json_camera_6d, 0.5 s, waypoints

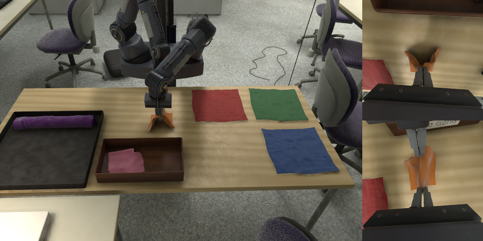R -95 -106 1347, -1 91 42, -100 -1 0, 5. L -96 -35 1270, -1 51 86, -100 -2 0, 2. Base. Camera 927, 1 -74 -67
{"right": {"position": [-0.095, -0.106, 1.347], "rotation": [-0.004, 0.419, -0.908, -1.000, -0.013, -0.001], "gripper": 0.005}, "left": {"position": [-0.096, -0.035, 1.270], "rotation": [-0.016, 0.860, -0.510, -1.000, -0.017, 0.001], "gripper": 0.002}, "base": [0.000, 0.000, 0.000]}

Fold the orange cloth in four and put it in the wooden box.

{"right": {"position": [-0.104, -0.140, 1.303], "rotation": [0.189, 0.410, -0.893, -0.981, 0.119, -0.153], "gripper": 0.007}, "left": {"position": [-0.084, -0.071, 1.227], "rotation": [0.182, 0.850, -0.495, -0.981, 0.121, -0.153], "gripper": 0.000}, "base": [0.000, 0.000, 0.000]}
